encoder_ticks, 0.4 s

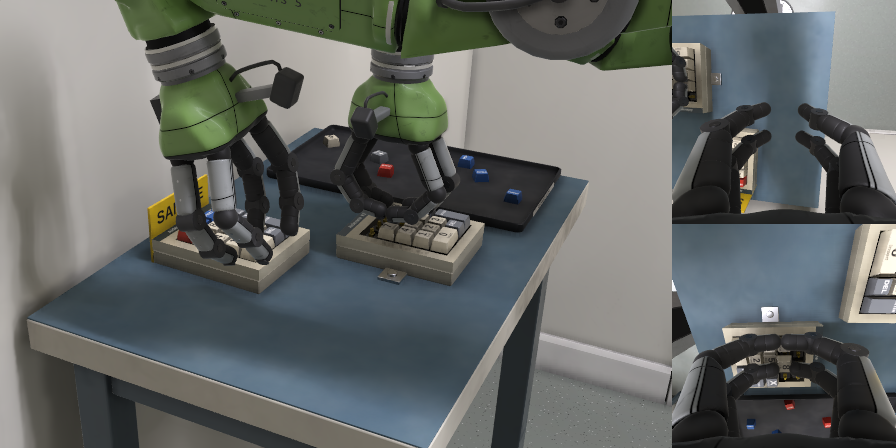R joints -36 9 14 84 132 134 167, 429 65 50, 0 4 -100, 100 0 0, 0, tips 18 -10 128, 18 5 127, -18 13 131, -18 -13 131. L joints 9 2 61 34 117 155 15, 478 251 101, -31 -11 -95, -2 99 -11, 30, tips 18 23 146, 18 -23 147, -18 -23 147, -18 23 147. Torso joints 817. Base. Camera 126 841 452, 38 -81 -44, -90 -44 2
1638,2153,2204,3007,3555,3569,3950,0,18,-10,128,18,5,127,-18,13,131,-18,-13,131,2156,2070,2742,2433,3383,3811,2223,30,18,23,146,18,-23,147,-18,-23,147,-18,23,147,817,0,0,2048

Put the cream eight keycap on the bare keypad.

1638,2157,2190,3000,3574,3540,3969,0,18,-10,127,18,5,126,-18,5,126,-18,-5,126,2156,2070,2741,2433,3383,3811,2223,29,18,23,146,18,-23,147,-18,-23,147,-18,23,147,817,0,0,2048
